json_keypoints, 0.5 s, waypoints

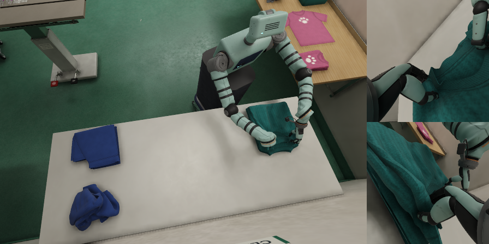R 628 -143 64, 3 -1 -100, 7 100 -1, 27, tips 15 24 105, 17 63 105, 4 64 105. L 697 8 65, 0 -1 -100, -95 31 0, 25, tips 13 -21 104, 19 -55 107, 4 -61 108. Base. Camera 638 -770 1147, -33 18 -93, 48 88 0
{"right": {"points": [623.9, -141.7, 184.1, 626.2, -166.0, 64.3, 629.4, -119.3, 64.1], "thumb": [15.3, 24.2, 104.6], "index": [17.2, 63.3, 105.4], "middle": [3.5, 63.8, 105.5]}, "left": {"points": [696.4, 8.9, 185.1, 675.4, 15.3, 65.0, 718.0, 1.2, 65.2], "thumb": [13.2, -20.8, 104.5], "index": [18.6, -55.4, 106.8], "middle": [3.5, -61.0, 107.6]}, "base": [0.0, 0.0, 0.000]}

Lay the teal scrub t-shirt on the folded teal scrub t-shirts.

{"right": {"points": [626.1, -143.0, 180.9, 624.7, -186.3, 61.2, 630.3, -101.3, 60.7], "thumb": [12.8, 2.2, 104.9], "index": [18.5, 83.0, 104.5], "middle": [3.5, 76.5, 105.3]}, "left": {"points": [697.6, 8.4, 181.7, 654.9, 22.3, 61.6, 740.5, -6.7, 61.8], "thumb": [12.9, 6.5, 102.5], "index": [17.8, -76.6, 105.3], "middle": [3.3, -75.6, 105.4]}, "base": [0.1, 0.3, 0.000]}
